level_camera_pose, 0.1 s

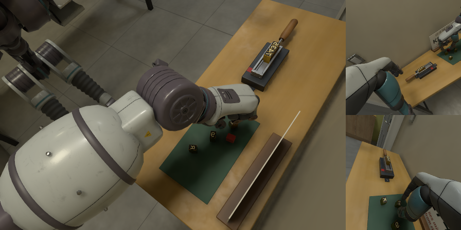R 51 519 248, 3 100 2, 96 -3 27, 13, tips 21 34 153, 23 82 155, 9 55 93. L 119 329 640, 0 100 0, -77 0 63, 119, tips 21 14 152, 30 -128 154, 6 -130 154. Camera 582, -16 87 46, 98 18 0
R513630312503600502596497527013t500500500i500500500m500500500 L530582410500600500423500563119t500500500i500500500m500500500

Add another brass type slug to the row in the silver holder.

R515633314501600501596498528014 Li500499500
